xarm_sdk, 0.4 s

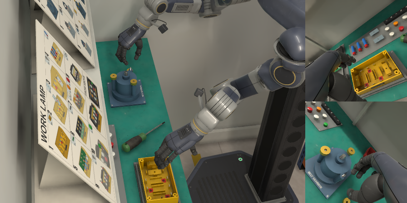R 440 -277 901, -1 0 -100, 97 24 -1, 31, tips 15 24 125, 24 70 125, 6 69 125, -10 41 66, -21 39 59. L 426 247 939, 0 0 -100, -100 0 0, 96, tips 15 12 123, 21 -106 124, 4 -106 125, -13 -107 122, -28 -104 102. Base. Camera 794 1168 2146, -21 -68 -70, -96 27 3
right.set_servo_cartesian([440.4, -277.4, 900.7, -179.6, 0.0, 104.2])
right.set_gripper_position(273)
right.move_thumb(14.6, 23.8, 124.5)
right.move_index(23.8, 69.9, 125.4)
right.move_middle(6.0, 69.5, 125.4)
right.move_ring(-9.8, 40.6, 66.2)
right.move_little(-21.0, 39.4, 59.3)
left.set_servo_cartesian([425.7, 246.8, 939.1, 179.9, -0.1, -90.0])
left.set_gripper_position(850)
left.move_thumb(15.1, 12.0, 123.1)
left.move_index(21.1, -105.7, 124.2)
left.move_middle(4.0, -106.2, 125.3)
left.move_ring(-12.5, -106.9, 121.5)
left.move_little(-28.1, -104.4, 102.2)
base.move(0.0, 0.0, 0.0)

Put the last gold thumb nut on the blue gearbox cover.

right.set_servo_cartesian([435.8, -310.0, 877.3, -179.8, -0.2, 120.6])
right.move_thumb(14.0, 23.6, 123.7)
right.move_index(23.7, 69.9, 125.3)
right.move_middle(6.0, 69.8, 124.7)
right.move_ring(-9.9, 40.6, 65.7)
right.move_little(-20.8, 39.3, 59.3)
left.set_servo_cartesian([425.6, 246.7, 939.1, 180.0, -0.1, -90.0])
base.move(-0.1, 0.1, 0.0)
